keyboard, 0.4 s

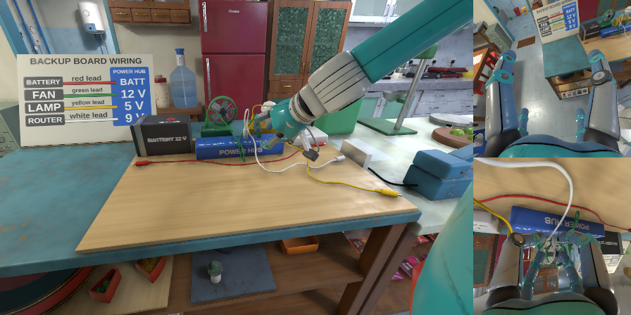R 76 181 464, -38 65 66, -85 -52 3, 34, tips 0 -24 123, 24 0 123, 0 24 123, -24 0 123. L -448 -157 -156, -15 50 85, 82 -42 39, 126, tips 0 73 123, 73 0 123, 0 -73 123, -73 0 123. Base. Head -44 28. Camera 272, 0 47 88, 100 0 0

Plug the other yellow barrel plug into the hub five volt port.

R> d43 f2 s25 k9 q6 l10 x1
